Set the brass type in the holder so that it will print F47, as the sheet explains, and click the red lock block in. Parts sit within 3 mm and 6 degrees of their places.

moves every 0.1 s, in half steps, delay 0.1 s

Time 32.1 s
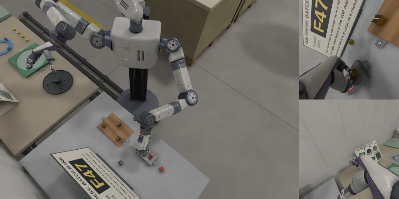C560 R378709410491567426401491505096t515488623i521606624m504606625r487607622l472604602e366690515 L509806337537587467565501576013t515473624i516436626m507455563r490458556l478459551e575780416

L500488498t500506500m500501507r501503503l501502503
L496478496504492504500t501503500i500495500m500502508r500501506l501501505
L488470495505486507500m499501507r500500504
L481472490509478513500t500499500m499500505r500500503l500500502
L477480488512472517500i500501500r500500502l500500502
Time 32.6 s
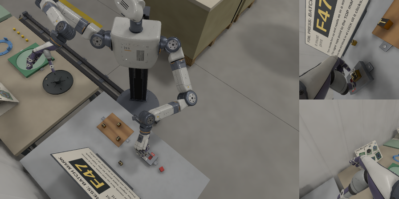C560 R378708410491567426401491505096t515488623i521606624m504606625r487607622l472604602e366690515 L508801337537589471560501580022t515480624i515427626m506457572r490459562l479461556e571778413

L475488486512468519500r500500502
L475494486512468519500r500500502l500500502
L475498486510468521500r500500502
L475500486508468523500r500500502l501500502
L475500486506468523500
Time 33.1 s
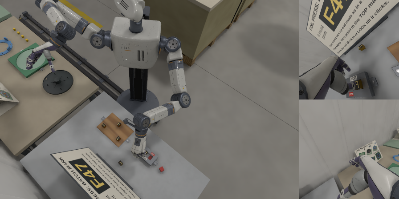C560 R378709410490567426401491505096t515488623i521606624m504606625r487607622l472604602e366690515 L502800334527596488539500592021t515479624i515428626m506457574r490460565l478461558e561778411

L477498486506468523500
L477498488506468523500
L477500488504466522500e470498495
L477500488502466522500
L475500487500468524500
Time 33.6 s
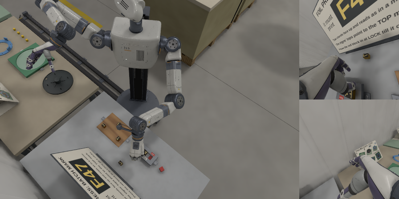C560 R378709410491567426401491505096t515488623i521606624m504606625r487607622l472604602e366690515 L496800331509600499512500599021t515479624i515428626m506457574r490460566l479461560e553778409

L477498490500468524500
L477500490498468524500
L477500490498468524500
L475502491496468524500
L477502492494466521500
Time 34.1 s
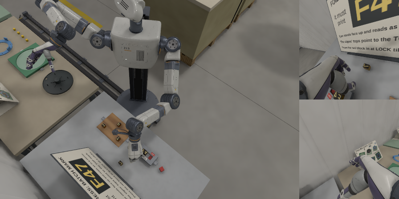C560 R378708410491567426401491505096t515488623i521606624m504606625r487607622l472604602e366690515 L489800329489599498484500599021t515479624i515428626m506457574r490460566l479461560e546780410

L477502492494466521500
L477500492492468521500
L475500491490468521500
L475502491488468521500
L475502491488468521500
